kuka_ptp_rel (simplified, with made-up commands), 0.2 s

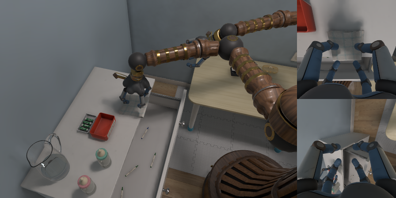R joints 29 82 -95 105 56 -53 -95, 750 114 324, 46 47 -76, -88 11 -46, 60, tips 0 -40 179, 40 0 179, 0 40 179, -40 0 179. L joints -26 83 93 101 -79 -83 105, 665 501 272, 9 7 -99, 100 0 9, 74, tips 0 47 179, 47 0 179, 0 -47 179, -47 0 179. Torso joints 235. Camera -5 758 1209, 54 -27 -80, -48 -88 -2

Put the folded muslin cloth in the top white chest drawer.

R: PTP_REL {A1 -0.07, A2 -0.02, A3 -0.02, A4 -0.08, A5 0.00, A6 0.01, A7 -0.01}
R: GRIP(60.8)
L: PTP_REL {A1 -9.05, A2 -0.21, A3 3.71, A4 12.08, A5 8.21, A6 9.65, A7 -5.07}
L: GRIP(74.3)
